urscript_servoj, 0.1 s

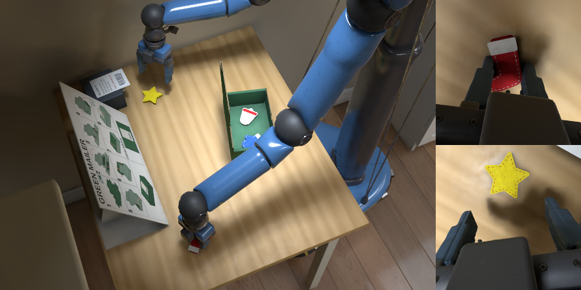R joints -7 22 69 9 -83 -50, 592 -119 79, 11 18 -98, 83 -56 -1, 89. L joints 28 22 57 0 -79 13, 504 438 12, 0 0 -100, 65 -76 0, 37. Torso joints 766. Base. Camera 466 995 1468, -3 -51 -86, -99 11 -3
servoj([-0.1177, 0.3906, 1.1961, 0.1639, -1.4535, -0.8670]) # right
rq_move(12) # right
servoj([0.4831, 0.3919, 0.9974, 0.0008, -1.3867, 0.2281]) # left
rq_move(154) # left
set_torso([0.766])
set_base([0.000, 0.000, 0.0000])

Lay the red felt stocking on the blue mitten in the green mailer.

servoj([-0.1176, 0.3896, 1.1981, 0.1635, -1.4532, -0.8672]) # right
servoj([0.4839, 0.3703, 1.0698, 0.0009, -1.4366, 0.2269]) # left
rq_move(255) # left
set_base([0.000, 0.000, 0.0001])
